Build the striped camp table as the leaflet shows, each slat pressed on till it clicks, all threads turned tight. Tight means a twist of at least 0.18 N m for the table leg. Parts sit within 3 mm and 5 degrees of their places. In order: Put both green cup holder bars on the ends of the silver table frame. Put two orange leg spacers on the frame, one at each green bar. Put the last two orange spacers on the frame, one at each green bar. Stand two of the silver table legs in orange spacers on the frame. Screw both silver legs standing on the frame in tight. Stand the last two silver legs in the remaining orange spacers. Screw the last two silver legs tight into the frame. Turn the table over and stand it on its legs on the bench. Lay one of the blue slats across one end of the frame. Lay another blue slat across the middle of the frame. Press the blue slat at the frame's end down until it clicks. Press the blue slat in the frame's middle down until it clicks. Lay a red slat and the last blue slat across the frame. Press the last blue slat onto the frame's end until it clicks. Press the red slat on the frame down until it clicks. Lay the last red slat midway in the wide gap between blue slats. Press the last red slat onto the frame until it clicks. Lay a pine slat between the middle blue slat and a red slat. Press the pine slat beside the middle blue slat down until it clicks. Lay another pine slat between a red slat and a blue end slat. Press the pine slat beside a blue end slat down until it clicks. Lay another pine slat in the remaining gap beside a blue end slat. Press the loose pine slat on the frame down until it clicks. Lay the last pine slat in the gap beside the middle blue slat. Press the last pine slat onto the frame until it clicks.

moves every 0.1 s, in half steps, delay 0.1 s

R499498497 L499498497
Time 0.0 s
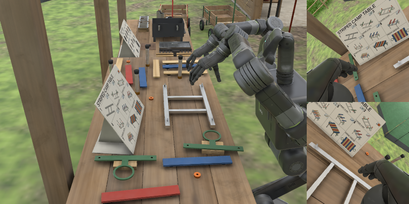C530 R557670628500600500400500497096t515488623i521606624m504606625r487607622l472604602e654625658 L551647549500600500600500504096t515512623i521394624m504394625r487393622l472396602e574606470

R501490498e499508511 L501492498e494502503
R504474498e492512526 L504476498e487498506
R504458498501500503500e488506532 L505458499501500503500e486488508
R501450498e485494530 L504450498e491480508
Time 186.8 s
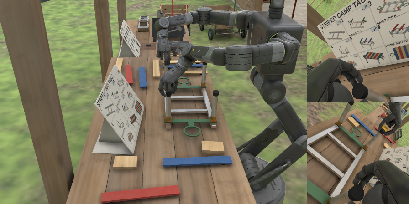C530 R515679676500600500519500402033t515523624i523571625m506571625r490540566l478539559e576628736 L514679581500600500589500547033t515477624i524429625m506430626r490460566l478460559e577612523

R503496499500420500500 L504498500498422499500
R503494499502448501500 L505498499498448499500
R504494500502478501500 L505498499500476500500
R504498500502494501500 L504498500
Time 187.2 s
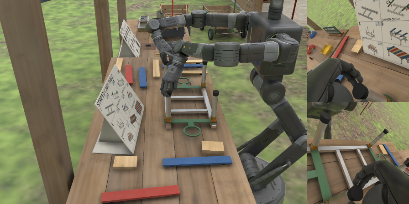C530 R515679676500600499565499424033t515523624i523571625m506571625r490540566l478539559e567628721 L514679581500600500554500584033t515477624i524429625m506430626r490460566l478460559e569613536

hold
hold
R501498498
hold
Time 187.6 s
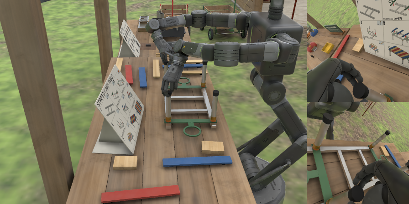C530 R515679676500600500566500424033t515523624i523571625m506571625r490540566l478539559e566628720 L514679581500600500554500584033t515477624i524429625m506430626r490460566l478460559e568613537

R501498498 L501500498
R501498498 L501500498
hold
hold
R503498499502506501500t500502500i500499500m500499500 L501498498500506500500t500498500i500502500m500503500
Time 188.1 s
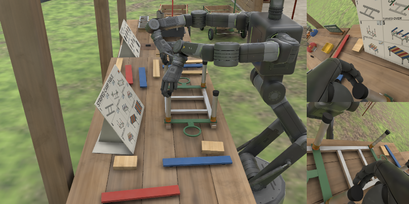C530 R515679676500600500565500424033t515523624i523571625m506571625r490540566l478539559e566628720 L514680581500600500554500584033t515477624i524429625m506430626r490460566l478460559e568613537

R503498499500512500500t500508500i500493500m500493500 L501498498500510500500t500492500i500508500m500508500
R503498499500514500500t500512500i500489500m500489500 L503498499500514500500t500489500i500512500m500511500
R503498499500516500500t500505500i500494500m500495500 L503498499500518500500t500494498i499501499m500502498r500500499
R503498499500530500500t501508498i500500499m500500499r500500499 L503498499500532500500t501483495i499504498m499505496r500500497l501500498
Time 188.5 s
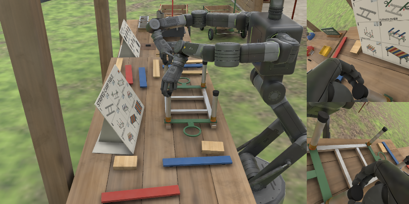C530 R514679676500600500560500420024t515527625i524566626m506566625r490540566l478539559e567628722 L514680581500600500559500581024t515474625i524435626m507435626r490460566l478460559e569613535

R502500501500550500500t503520493i499495497m499495496r500500497l501500498e529498546 L503498499500550500500t502472489i498509496m499511494e523492465
R502500501500576500500t504530487i498489495m499489494 L501496498500574500500t502472489i498512496m499512494r500500497l501500497
R504498498501598503500t504527489r500500497l501500497 L502496497502596501500t502471489i498514495m500515494r500500497
R504496498501606503500t504528489i498484496m500486495r500500497e563484575 L502496497502604501500t501472489l500500498e558502427
